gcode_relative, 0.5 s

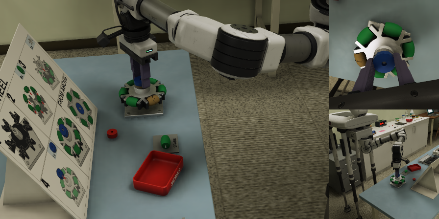R 700 -83 84, 0 0 -100, 50 -86 0, 34. Base. Camera 644 1114 810, 0 -82 -57, -100 4 -6

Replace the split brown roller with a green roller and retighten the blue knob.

G91 G1 X0.1 Y0.8 Z0.1 A-0.1 B0.3 C46.7 S49.2
